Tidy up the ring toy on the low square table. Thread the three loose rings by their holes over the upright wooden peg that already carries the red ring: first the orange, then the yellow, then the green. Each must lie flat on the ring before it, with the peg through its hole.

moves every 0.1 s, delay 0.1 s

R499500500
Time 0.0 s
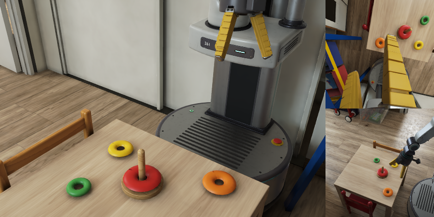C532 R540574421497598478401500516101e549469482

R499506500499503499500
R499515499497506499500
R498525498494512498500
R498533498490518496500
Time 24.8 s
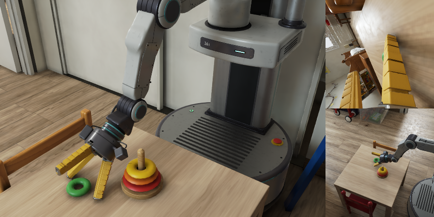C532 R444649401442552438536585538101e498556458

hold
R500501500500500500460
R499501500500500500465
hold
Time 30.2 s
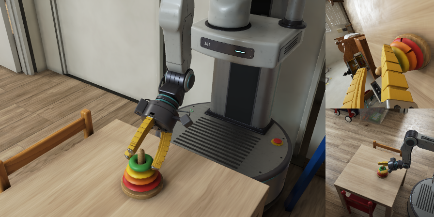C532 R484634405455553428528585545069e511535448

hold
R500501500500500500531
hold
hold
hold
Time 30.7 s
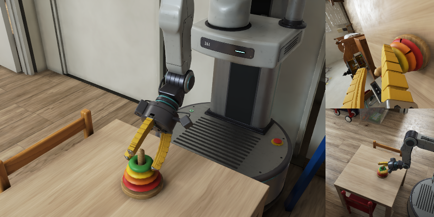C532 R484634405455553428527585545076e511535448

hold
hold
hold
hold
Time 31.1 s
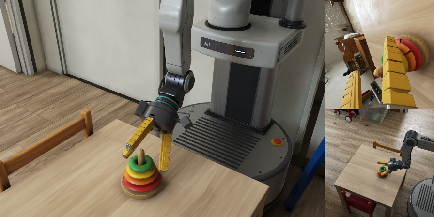C532 R484634405455553428528585545101e511535448

hold
hold
R502491504
R504482508500500499500
R507473513
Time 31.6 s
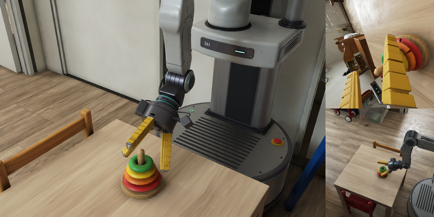C532 R485630407456553428528585545101e511531448

R510467518501500499500
R513461523
R515459526501500499500
R514463525
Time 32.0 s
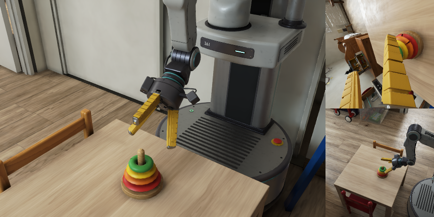C532 R490616415456555429529584546101e513514452

R512468522501500500500
R509476517
R507484512
R504493507
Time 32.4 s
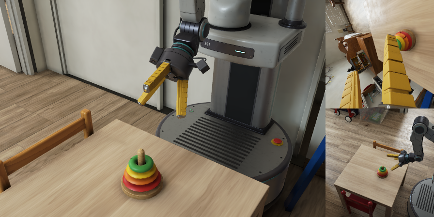C532 R495604423456556430529583548101e516504457

R501498502
hold
hold
hold
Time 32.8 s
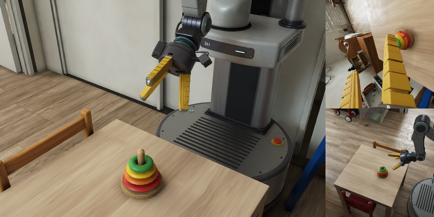C532 R496602424456556429529583547101e516503457

hold
hold
hold
hold
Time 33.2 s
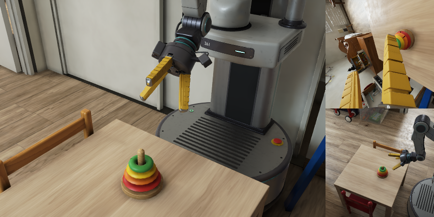C532 R496602424456556429529583547101e516503457

hold
hold
hold
hold
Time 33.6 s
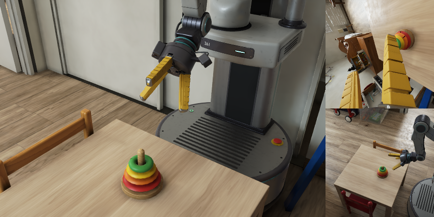C532 R496602424456556429529583547101e516503457

done
